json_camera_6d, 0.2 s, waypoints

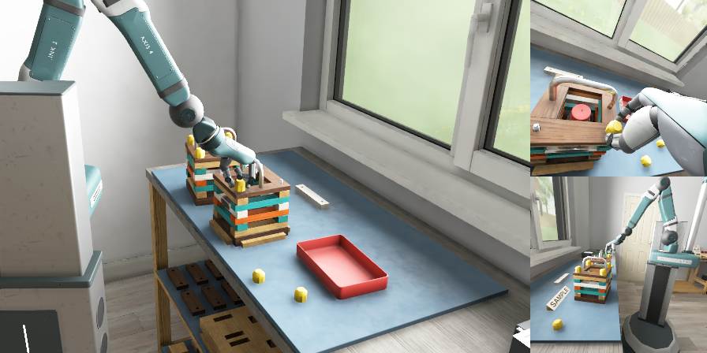R -62 17 1359, -1 81 59, 100 4 -4, 11, tips 16 28 124, 16 65 125, 6 44 72. Base. Camera 714, 3 -92 -38
{"arm": {"position": [-0.062, 0.017, 1.359], "rotation": [0.051, -0.590, 0.806, 0.999, 0.036, -0.036], "gripper": 0.011, "thumb": [0.016, 0.028, 0.124], "index": [0.016, 0.065, 0.125], "middle": [0.006, 0.044, 0.072]}, "base": [0.000, 0.000, 0.000]}

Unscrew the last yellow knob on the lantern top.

{"arm": {"position": [-0.060, 0.015, 1.360], "rotation": [-0.353, -0.316, 0.881, 0.936, -0.119, 0.332], "gripper": 0.000, "thumb": [0.017, 0.043, 0.120], "index": [0.018, 0.050, 0.121], "middle": [0.006, 0.044, 0.069]}, "base": [0.000, 0.000, 0.000]}
